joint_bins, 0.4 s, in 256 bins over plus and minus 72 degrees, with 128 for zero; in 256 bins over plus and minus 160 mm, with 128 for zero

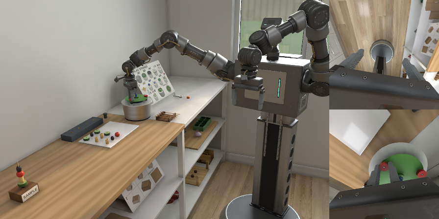R joints -36 134 -46 72 2 53 -41, 359 -779 153, 0 0 -100, -32 -95 0, 24. L joints 154 -1 -138 105 -26 51 -161, 452 58 300, 0 0 -100, 0 -100 0, 110. Torso joints 729. Base. Camera 1612 593 743, -71 -62 -34, -64 76 -4

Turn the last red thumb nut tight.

129 127 132 127 120 129 143 0 128 128 128 128 128 128 128 255 128 128 128 128
